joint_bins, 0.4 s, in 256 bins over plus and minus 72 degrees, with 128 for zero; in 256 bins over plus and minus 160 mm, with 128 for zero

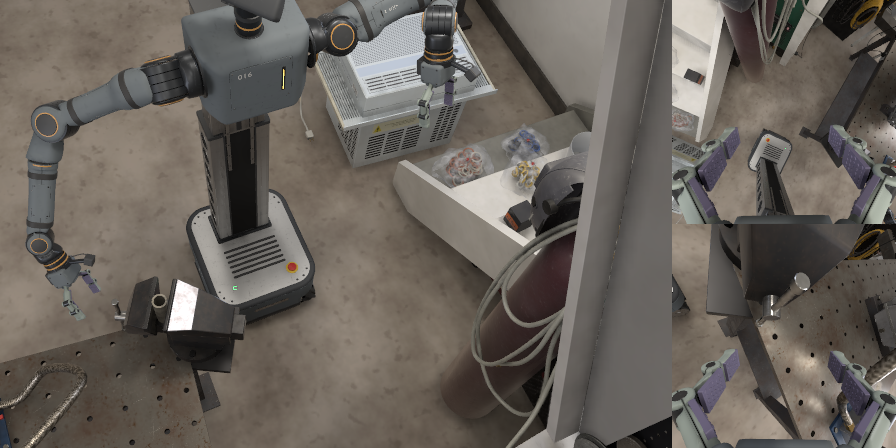R joints -42 62 66 155 -35 -158, 300 -566 148, 62 24 -75, 75 -45 48, 106. L joints 39 103 126 110 -93 -113, 387 337 697, 42 -3 -91, 46 -86 24, 106. Torso joints 886. Camera 1157 -393 2009, -40 26 -88, 40 91 9

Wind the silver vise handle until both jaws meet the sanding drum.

done
